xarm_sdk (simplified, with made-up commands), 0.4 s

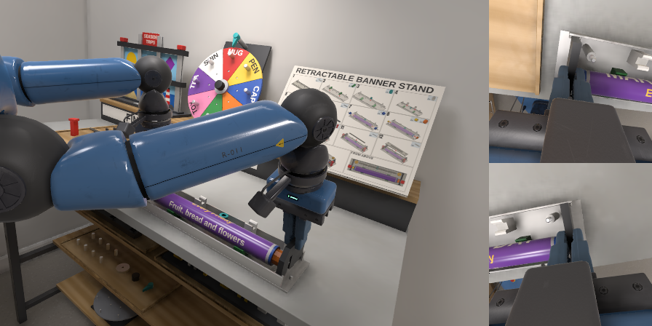R 534 -482 995, 31 -1 -95, -2 -100 1, 9. L 543 -127 993, 14 0 -99, -2 -100 0, 9. Base. Camera 110 -604 1258, 82 48 -32, 54 -83 15
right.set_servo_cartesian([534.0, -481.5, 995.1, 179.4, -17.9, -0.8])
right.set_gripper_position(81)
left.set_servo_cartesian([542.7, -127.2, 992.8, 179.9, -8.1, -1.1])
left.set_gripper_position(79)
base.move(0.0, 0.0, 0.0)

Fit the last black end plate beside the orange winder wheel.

right.set_servo_cartesian([533.8, -481.6, 985.6, 179.4, -18.0, -0.8])
right.set_gripper_position(2)
left.set_servo_cartesian([543.1, -127.4, 983.0, 179.9, -8.0, -1.1])
left.set_gripper_position(0)
base.move(0.0, 0.1, 0.0)
